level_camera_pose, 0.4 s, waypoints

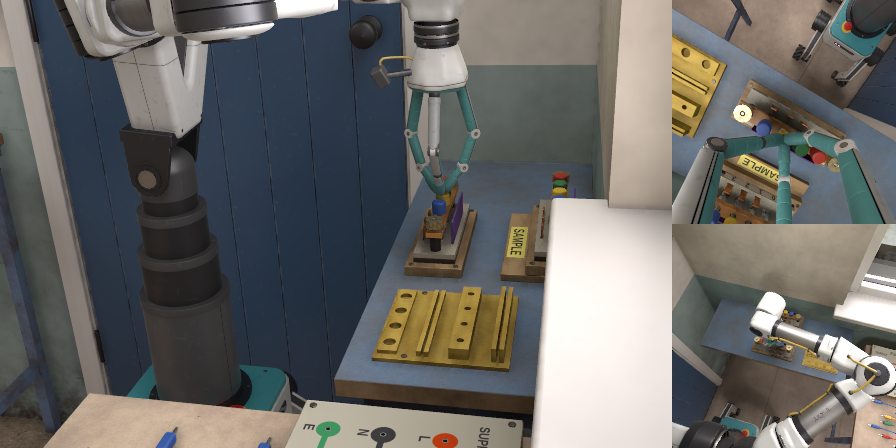R 117 469 1163, 1 100 0, 25 0 97, 0, tips 0 -7 199, 5 3 200, -5 3 199. Base. Camera 569, -3 41 91, 100 7 0
R529617541501600500525500597000t500500500i500500500m500500500 B500500500

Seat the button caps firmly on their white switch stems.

R529616541500600500525500597001t500501501i500501502m497499502
